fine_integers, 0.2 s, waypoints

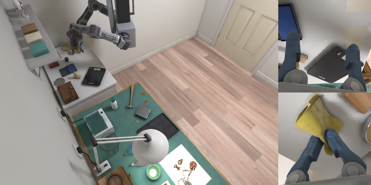R 470 -118 127, 30 5 -95, 95 -8 30, 2. L 463 87 205, 0 0 -100, -100 0 0, 72. Base. Camera 214 1382 1182, -15 -57 -81, -97 26 -1
47034,-11838,12658,21513,20105,3917,204,46327,8670,20502,-22145,22244,-17,7198,0,0,0

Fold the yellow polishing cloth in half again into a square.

44703,-12194,11809,20429,19065,5979,0,46343,8698,20476,-22141,22238,-21,7198,-2,5,0
